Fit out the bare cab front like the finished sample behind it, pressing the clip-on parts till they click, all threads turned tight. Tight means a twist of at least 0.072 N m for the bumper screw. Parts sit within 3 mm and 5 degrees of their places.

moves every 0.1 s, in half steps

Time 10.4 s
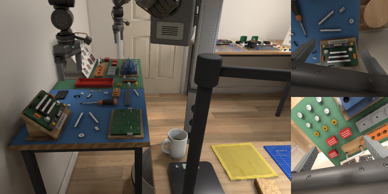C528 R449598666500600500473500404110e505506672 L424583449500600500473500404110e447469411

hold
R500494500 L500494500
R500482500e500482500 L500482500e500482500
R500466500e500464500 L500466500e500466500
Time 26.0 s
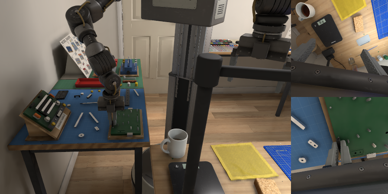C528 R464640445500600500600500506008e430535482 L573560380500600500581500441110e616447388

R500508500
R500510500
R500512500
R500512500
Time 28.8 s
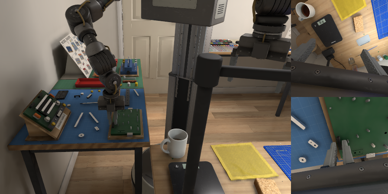C528 R464638445500600500600500507014e429534482 L573560380500600500581500441110e616447388

R464472542500470500500
R442486572500454500500
R424496594500442500507e425468565
R418502603500438498500e425466576
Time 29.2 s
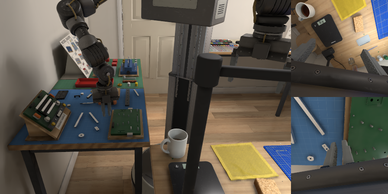C528 R456634455499600500595501530014e417528491 L573560379500600500581500441110e616447388

R415500606500438500500e427464582
R416500609500436500500e431474600
R417500605500436500500e441484609
R417500605502436500500e448490621
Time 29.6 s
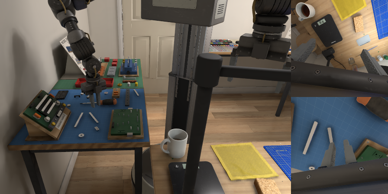C528 R437634478500600499570501571021e403522510 L573560380500600500581500441110e616447388

R414500608502436500500e455486627
R415500606500436500500e463482627
R412500608500436500500e472478625
R415500604500436500500e483480622
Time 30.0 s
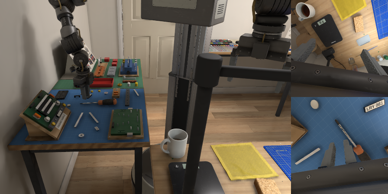C528 R419635500500600500533500594021e396519535 L573560380500600500581500441110e616447388

R415506604500436500500e491482613
R421516599500436500500e499486593
R432524586500444500500e504498571
R451526562500458500500e507506551
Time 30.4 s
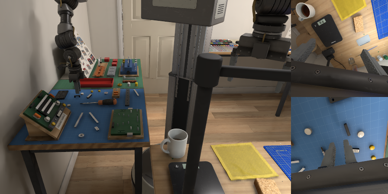C528 R405636517500600500495500600021e395517554 L573560380500600500581500441110e616447388

R473520534500474502500e506508526
R488508513500488502500
R497502503
hold
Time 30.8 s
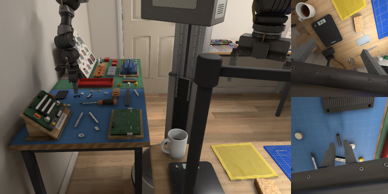C528 R400640524500600500479500598021e395518558 L573560380500600500581500441110e616447388

R500500500500500500500
R500502498
R500514498
R502528499
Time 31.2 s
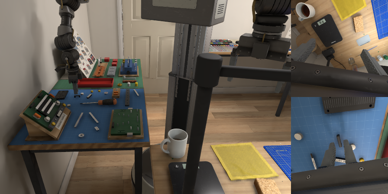C528 R400642524500600500480500598021e396518557 L573560380500600500581500441110e616447388

R502532499
R502530499
R500522500
R500514502500500500480
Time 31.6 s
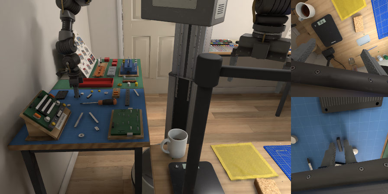C528 R400647524500600500479500598021e397523555 L573560380500600500581500441110e616447388

R498506500
R500502500
hold
R500496500
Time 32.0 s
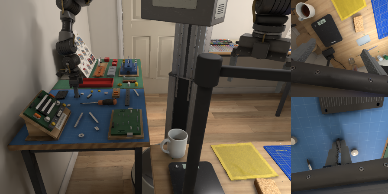C528 R400648524500600500480500598008e397523554 L573560380500600500581500441110e616447388

R500484500
R502466499500502500500
R513446489500512500500
R529436475500524500500
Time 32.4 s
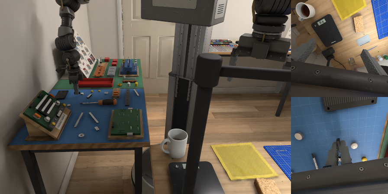C528 R402640522500600500485500599007e396519557 L573560380500600500581500441110e616447388

R552448451500544500500e492482483
R575468433500560498500
R589486418500570498500
R594496415502572499500
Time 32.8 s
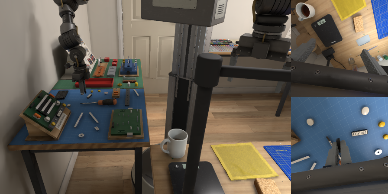C528 R416634509500600500525500597007e395519551 L573560380500600500581500441110e616447388

R597500413502574500500
R597502413500574500500e523546403
R597500413500574500500e528542398
R597500413500572500500e537544398
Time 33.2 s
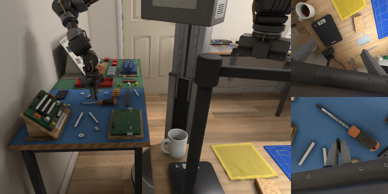C528 R436634491500600500569500572007e399528532 L573560380500600500581500441110e616447388

R595500413500572500500e545544398
R594500415500572500500e553542400
R592500416500574500500e560540404
R586502421500572500500e562538413
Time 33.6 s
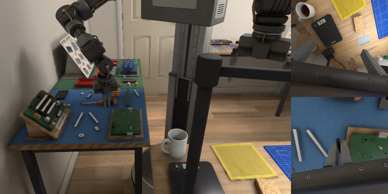C528 R454634474500600500595500531007e410537512 L573560380500600500581500441110e616447388

R567512439500558500500e554532435
R547522461500542500500
R523526483500522500500
R506524493
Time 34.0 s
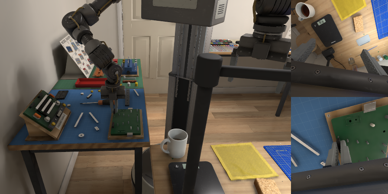C528 R463638467500600501600500506007e419543502 L573560379500600500581500441110e616447388

R498516500
hold
hold
hold
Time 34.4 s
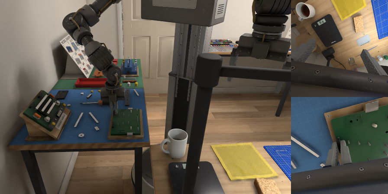C528 R463639467500600500600500506007e420544502 L573560380500600500581500441110e616447388

R502498500
R501500502
R500502502
R500504502
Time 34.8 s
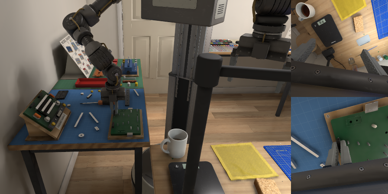C528 R463640467500600500600500506007e420544502 L573560380500600500581500441110e616447388

R500506500
R500508500
R500512500
R500514500
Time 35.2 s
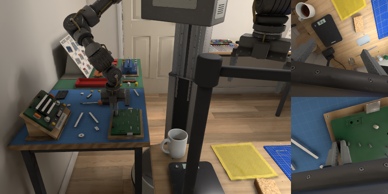C528 R463641467500600501600500506007e420545503 L573560380500600500581500441110e616447388

R500514500
R500514500
R500514500
hold
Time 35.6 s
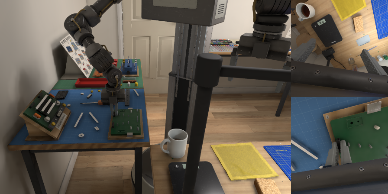C528 R463642467499600500600501506007e421545503 L573560380500600500581500441110e616447388

hold
R500506500
R500498500
R500496500
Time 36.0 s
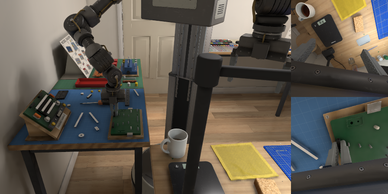C528 R463642467500600500600500506007e421545503 L573560380500600500581500441110e616447388

hold
hold
R500496500498500500510
R500496500498498500506
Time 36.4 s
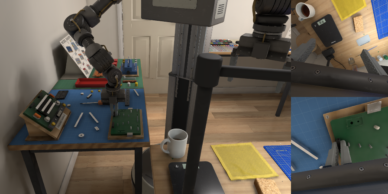C528 R463642467500600500600500506008e420545503 L573560380500600500581500441110e616447388

hold
R500498500500500500500
R500498502
R502486500
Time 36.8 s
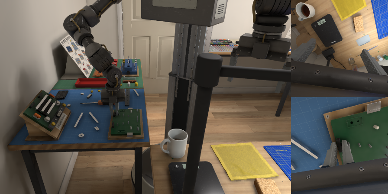C528 R463641467500600500600500506013e420545503 L573560380500600500581500441110e616447388

R499474498
R488466489500504500500
R475466475500506500500
R451478448500512500500
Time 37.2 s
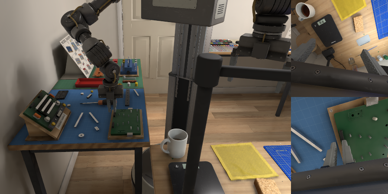C528 R460635464500600500600500504013e418542502 L573560380500600500581500441110e616447388

R431492424500516500523e497470470
R413498405500520500500
R408502400500520500500
R411510403500520500500
